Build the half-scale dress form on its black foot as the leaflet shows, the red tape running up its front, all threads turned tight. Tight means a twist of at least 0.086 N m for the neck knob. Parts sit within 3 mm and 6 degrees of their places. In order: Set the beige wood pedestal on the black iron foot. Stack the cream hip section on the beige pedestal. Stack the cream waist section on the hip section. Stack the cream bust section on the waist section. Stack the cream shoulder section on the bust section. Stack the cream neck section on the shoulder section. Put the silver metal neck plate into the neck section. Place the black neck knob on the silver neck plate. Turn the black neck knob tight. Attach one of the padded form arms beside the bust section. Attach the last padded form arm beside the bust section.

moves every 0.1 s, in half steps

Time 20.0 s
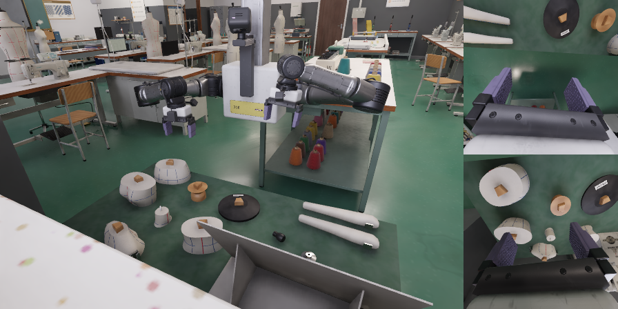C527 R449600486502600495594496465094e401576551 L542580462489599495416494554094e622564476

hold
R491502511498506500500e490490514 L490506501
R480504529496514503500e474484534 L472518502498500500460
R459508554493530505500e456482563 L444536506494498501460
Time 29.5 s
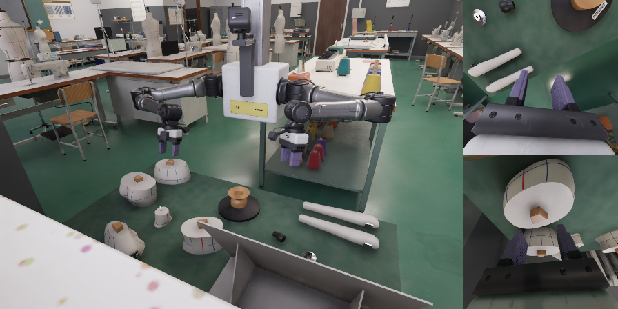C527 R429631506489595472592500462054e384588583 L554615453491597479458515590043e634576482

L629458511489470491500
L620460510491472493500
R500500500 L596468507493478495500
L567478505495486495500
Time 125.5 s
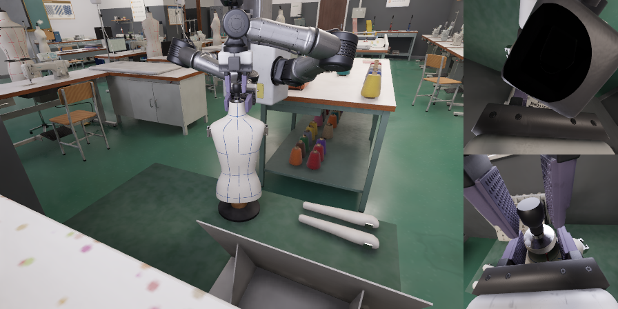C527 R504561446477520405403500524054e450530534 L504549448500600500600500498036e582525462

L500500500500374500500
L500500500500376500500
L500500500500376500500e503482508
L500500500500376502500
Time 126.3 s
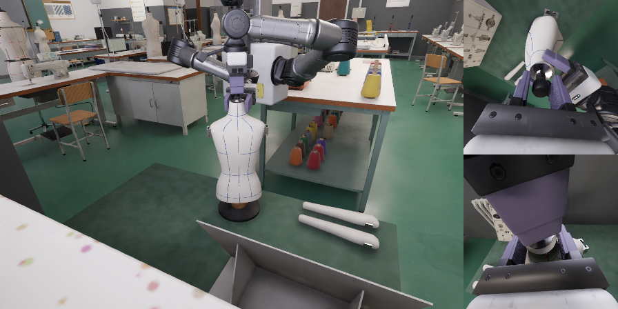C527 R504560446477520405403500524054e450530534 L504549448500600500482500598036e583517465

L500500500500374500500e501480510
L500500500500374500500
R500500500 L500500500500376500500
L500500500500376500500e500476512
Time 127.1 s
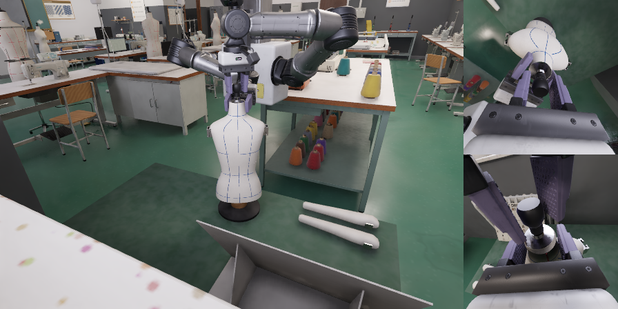C527 R504561446477520405403500524054e450530534 L504549448500600500407500463036e583509469

L500498500500376500500
L500498500500384500487
L500500500500424500500
L500500500
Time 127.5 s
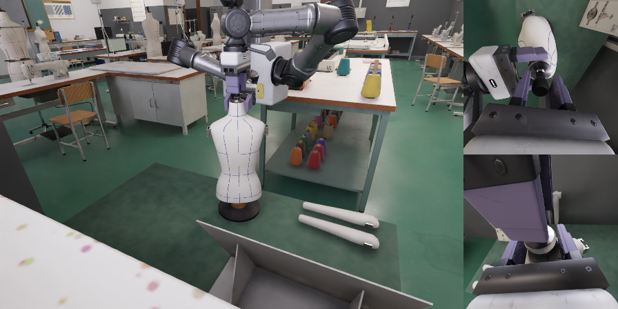C527 R504561446477520405403500524054e450530534 L504549448500600500458500409036e583505471

L500500500500496500500
L500500500500500500500
hold
hold
hold
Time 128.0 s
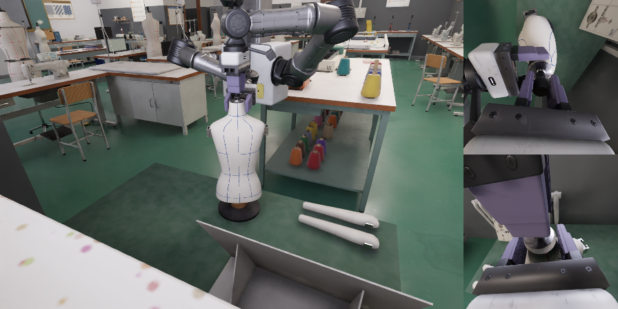C527 R504561446477520405403500524054e450530534 L504549448500600500460500408026e583505472

L500500500500550500500e501504496
L500500500500598500500
L500500500500622500500
L500502500500624500500
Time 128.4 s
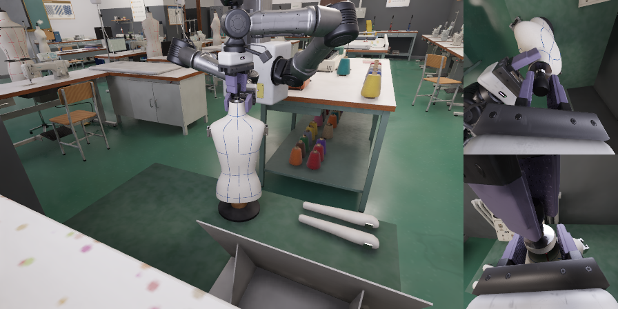C527 R504561446477521405403500524054e450530534 L504549448500600500425500434026e583508470

L500500500500626500500e500522488
L500500498500626500500
L500500498500626500500
L500500500500624500500
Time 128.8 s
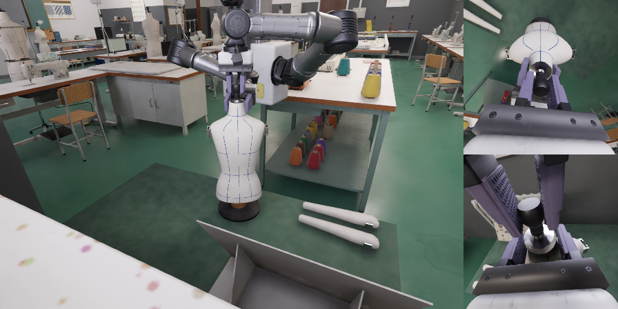C527 R504561446477521405403500524054e450530534 L504549448500600500404500527026e583513467

L498500500500624500500e501518492
L498500500500626500500
L500500500500626500500
L500500500500624500500e501518492
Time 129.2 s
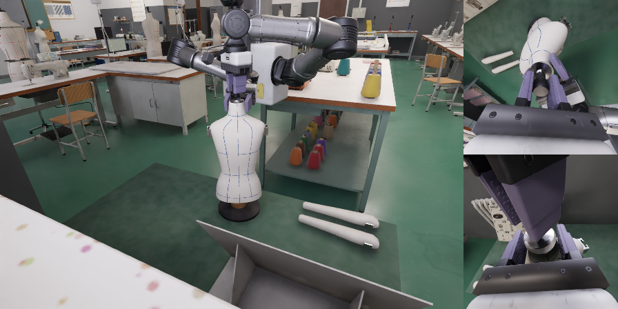C527 R504561446477521405403500524054e450530534 L504549448500600500460500592026e583517465

L500500500500624500500
L498500500500626500500
L498502500500626500500e497518492
L498502500500626500500
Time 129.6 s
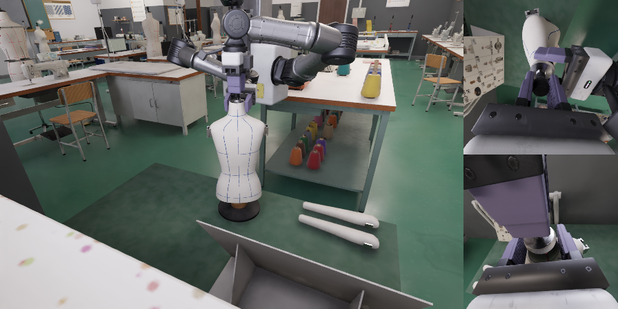C527 R504561446477520405403500524054e450530534 L504549448500600500546500589026e583521463

L500500500500626500500
L498500500500626500500e501514496
L498500500500626502500
L498500500500624500500
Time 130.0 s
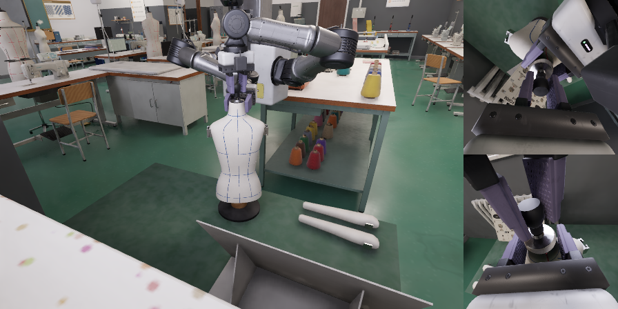C527 R504561446477520405403500524054e450530534 L504549448500600500598500521026e582524462

L500500500500624500500
L500500500500626500500e497512496
L500502500500626500500
L500500500500616500510
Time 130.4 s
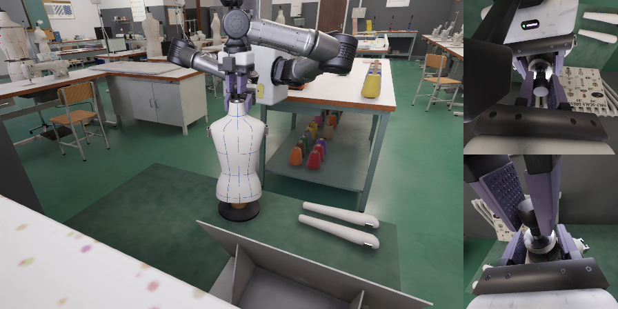C527 R504561446477520405403500524054e450530534 L504549448500600500584500446026e581527461

L498500500500576500500
hold
hold
L500502500500500500500
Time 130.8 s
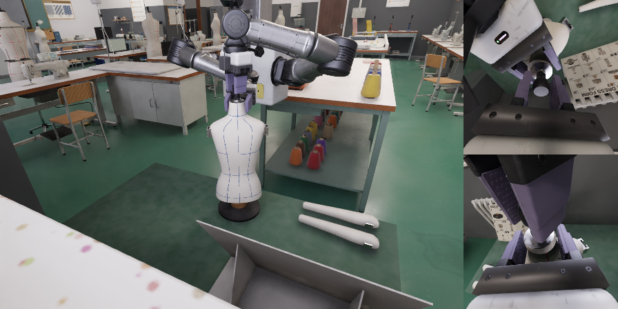C527 R504561446477520405403500524054e450530534 L504549448500600500553500415036e581528460

hold
hold
hold
L500500500500450500500e505488503
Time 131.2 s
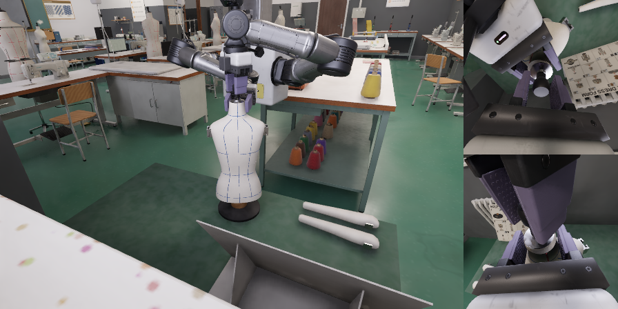C527 R504561446477520405403500524054e450530534 L504550448500600500554500416036e581529460

L500500500500402500500
L500498500500376500500
L500500500500374502500
L500498500500374502500e505482507
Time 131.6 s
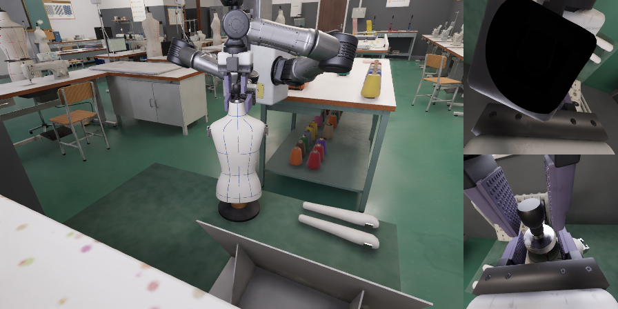C527 R504561446477520405403500524054e450530534 L504550448500600500599500486036e582526461

L502500500500376500500
L500498500500374500500
L500500500500374500500e501482506
L500500500500374500500
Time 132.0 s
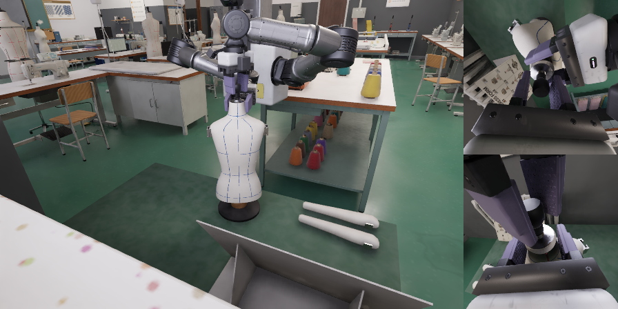C527 R504560446477520405403500524054e450530534 L504550448500600500573500568036e582522462

L500500500500376500500
L500500500500374500500e503482508
L500498500500374502500
L500498500500376502500
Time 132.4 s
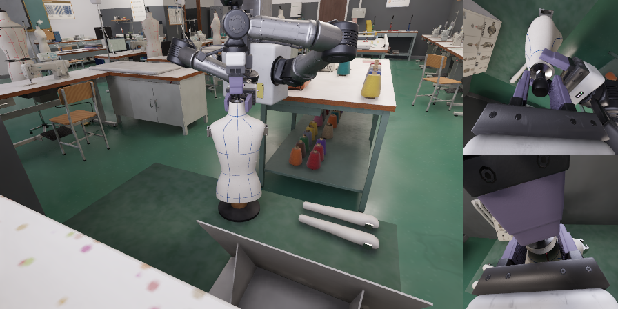C527 R504561446477520405403500524054e450530534 L504550448500600500493500600036e583519464

L500500500500376500500e501480510
L498500500500374500500
L500500500500374500500
L500500500500374500500e501478510
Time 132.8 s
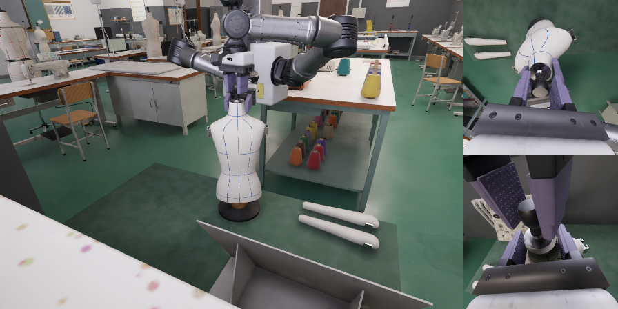C527 R504561446477520405403500524054e450530534 L504550448500600500419500558036e583515466

L500500500500376500500
L500500500500376500500
L500500500500376500500e500476514
L500500500500374500500
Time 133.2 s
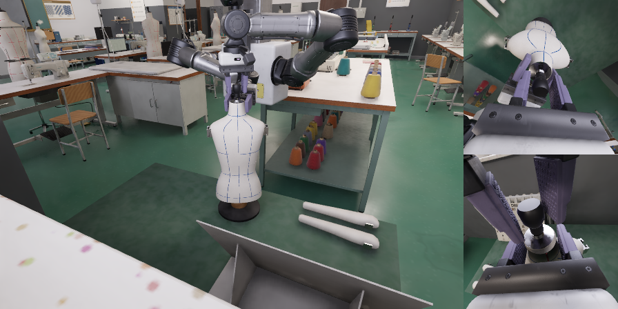C527 R504561446477520405403500524054e450530534 L504550449500600500403500474036e583510468

L500498500500374500500
L500500500500374500500e498474514
L500500500500384500487
L500500500500424500500
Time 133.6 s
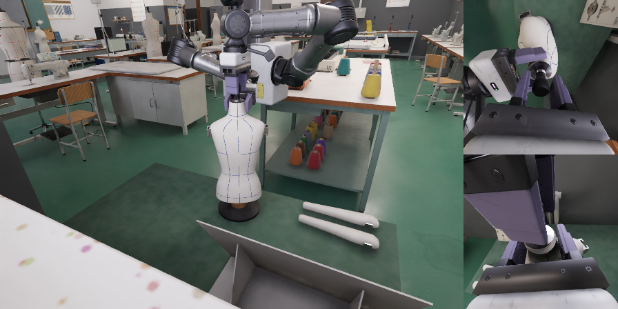C527 R504561446477520405403500524054e450530534 L504550448500600500455500411036e583505471

hold
L500500500500494500500
hold
hold
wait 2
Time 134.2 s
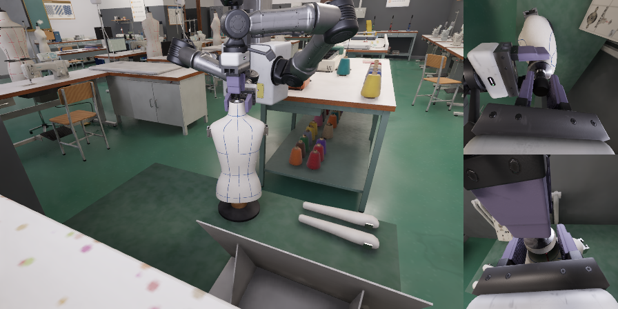C527 R504561446477520405403500524054e450530534 L504550449500600500460500408026e582504471

L500500500500550500500
L500500500500600500500
L500500498500624500500e504524487
L500500498500624500500
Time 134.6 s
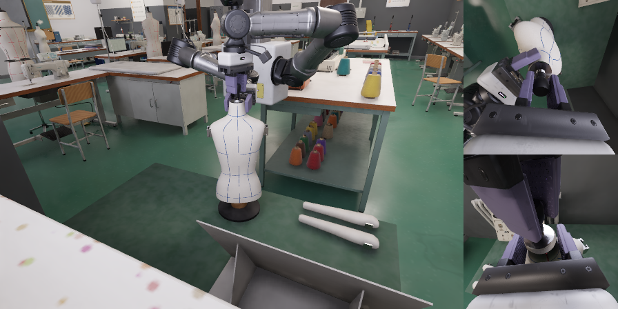C527 R504561446477521405403500524054e450530534 L504550448500600500418500443026e583508469

L500500500500626500500
L500500500500626500500
L500500500500626500500e501520490
L500500498500626500500
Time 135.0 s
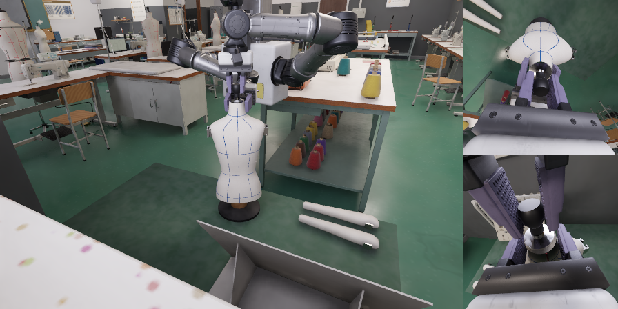C527 R504561446477521405403500524054e450530534 L504550448500600500401500516026e583513467

L500500500500626500500
L500500500500624500500e499518490
L498500500500624500500
L498500498500626500500
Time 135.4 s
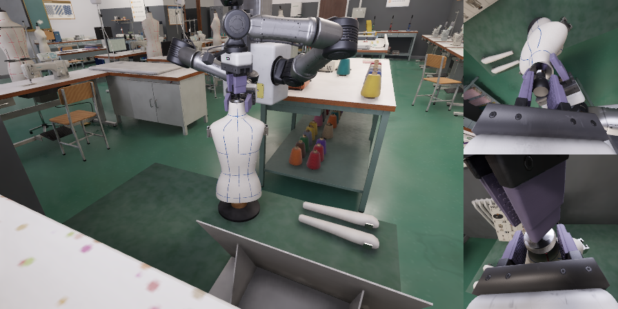C527 R504560446477520405403500524054e450530534 L504550448500600500450500587026e583517465

L498502500500626500500e499518492
L498500500500626500500
L498500500498626500500
L498500500500626500500
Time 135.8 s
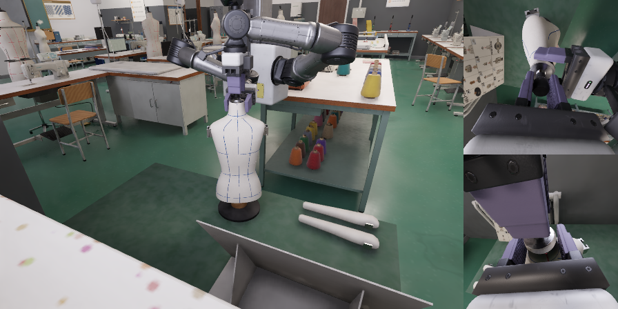C527 R504561446477520405403500524054e450530534 L504550448500600500546500589026e583521463

L498500500500626500500e495514495
L498500500500626500500
L498500500500626500500
L500500500500626500500e497514494
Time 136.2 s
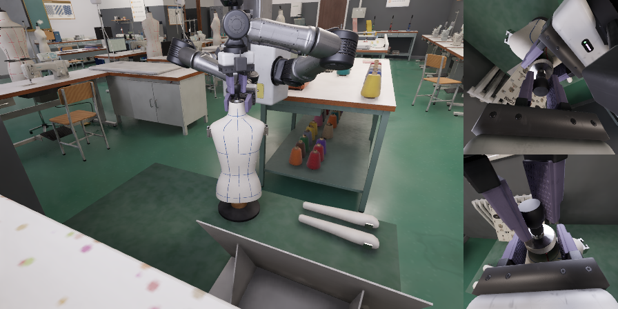C527 R504561446477520405403500524054e450530534 L504550448500600500598500520026e582524462

L500500500500626500500
L500502502500626500500
L500502502500626500500e497512496
L498500500500616500510
